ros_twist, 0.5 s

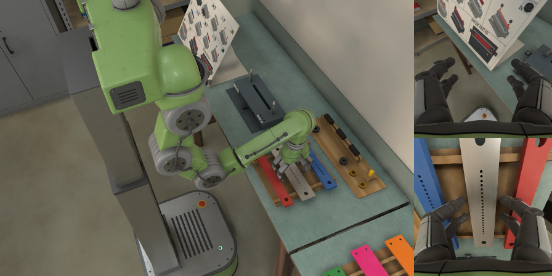R 408 -212 878, 0 0 -100, -100 0 0, 62, tips 18 -39 146, 18 39 147, -18 39 147, -18 -39 147. L 253 306 956, 51 61 -61, 77 -64 0, 101, tips 18 59 146, 18 -58 147, -18 -58 146, -18 59 147. Base. Camera -43 -822 1999, 16 60 -78, 93 -36 -8

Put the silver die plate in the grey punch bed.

right_twist: {linear: {x: 0.000, y: 0.000, z: 0.000}, angular: {x: 0.00, y: 0.00, z: 0.00}}
right_gripper: {position: 0.040}
right_thumb: {thumb_x: 0.000, thumb_y: 0.024, thumb_z: -0.001}
right_index: {index_x: 0.000, index_y: -0.024, index_z: 0.000}
right_middle: {middle_x: 0.000, middle_y: -0.024, middle_z: 0.000}
right_ring: {ring_x: 0.000, ring_y: 0.024, ring_z: 0.000}
left_twist: {linear: {x: 0.000, y: 0.000, z: 0.000}, angular: {x: 0.00, y: 0.00, z: 0.00}}
left_gripper: {position: 0.101}
left_thumb: {thumb_x: 0.000, thumb_y: 0.000, thumb_z: 0.000}
left_index: {index_x: 0.000, index_y: 0.000, index_z: 0.000}
left_middle: {middle_x: 0.000, middle_y: 0.000, middle_z: 0.000}
left_ring: {ring_x: 0.000, ring_y: 0.000, ring_z: 0.000}
cmd_vel: {linear: {x: 0.000, y: 0.000}, angular: {z: 0.000}}
